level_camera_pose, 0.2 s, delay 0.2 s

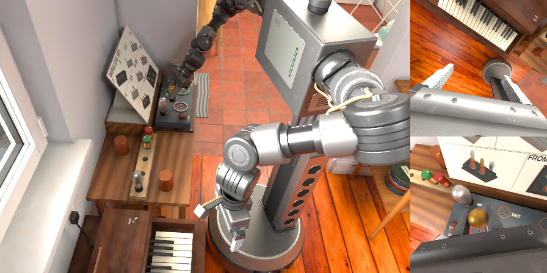R -102 1043 1261, -53 80 -27, -45 0 89, 35. L 105 773 423, 0 100 0, -28 0 96, 110. Base. Camera 1941, 5 73 69, 100 -6 0
R475761565447580473455500589035 L526693356500600500472500596110 B500500500

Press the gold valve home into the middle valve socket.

R466764579449580470450500586025
